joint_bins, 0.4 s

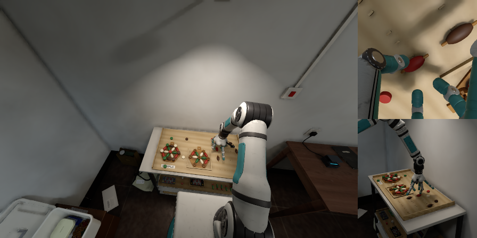R joints 8 54 96 1 30 -97, 600 -75 65, 0 1 -100, 4 100 1, 48, tips 0 -32 146, 110 -36 131, 19 26 147, -19 26 146, -112 -36 130. Torso joints 785. Base. Camera 24 194 954, 70 7 -71, 10 -99 0

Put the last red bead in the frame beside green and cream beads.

129 130 125 124 130 127 78 128 128 128 129 127 128 128 128 128 128 128 128 128 127 128 128 128 128 128
